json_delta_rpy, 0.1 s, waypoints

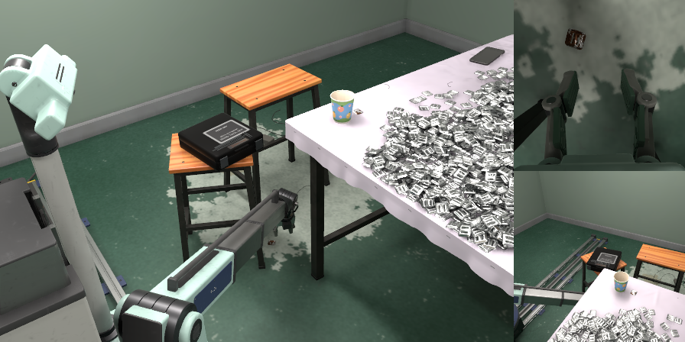R 753 578 105, 12 32 -94, 94 -35 0, 48. Base. Camera -144 -820 1542, 41 72 -57, 84 -53 -6

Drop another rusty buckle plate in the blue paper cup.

{"arm": {"position": {"x": -2.4, "y": 19.6, "z": -9.4}, "rotation": {"roll": 0.1, "pitch": 0.0, "yaw": 16.1}}, "base": {"forward": 0.0, "left": -0.7, "turn_left": 0.0}}
